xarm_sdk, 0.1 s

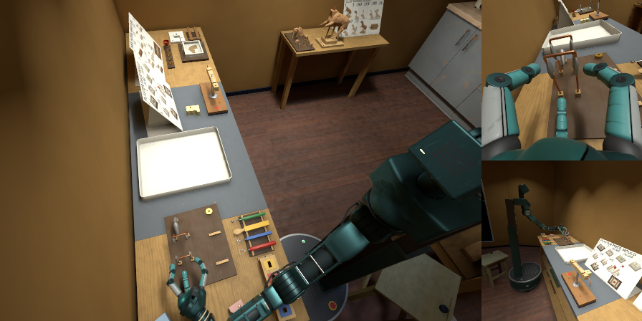R 640 -96 924, 6 -98 -21, -75 9 -65, 79, tips 0 -48 153, 41 24 153, -42 24 153. Base. Camera 562 124 1863, -22 -53 -82, -95 30 6
arm.set_servo_cartesian([640.2, -95.7, 923.7, -107.6, -47.0, -163.3])
arm.set_gripper_position(456)
arm.move_thumb(0.0, -47.7, 152.8)
arm.move_index(41.5, 23.9, 152.7)
arm.move_middle(-41.7, 24.1, 152.5)
base.move(0.0, 0.0, 0.0)

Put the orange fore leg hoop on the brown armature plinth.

arm.set_servo_cartesian([638.8, -91.7, 938.3, -115.8, -37.3, -160.8])
arm.move_thumb(0.0, -47.5, 152.8)
arm.move_index(41.1, 23.9, 152.6)
arm.move_middle(-41.3, 23.9, 152.7)
base.move(0.1, 0.0, 0.0)
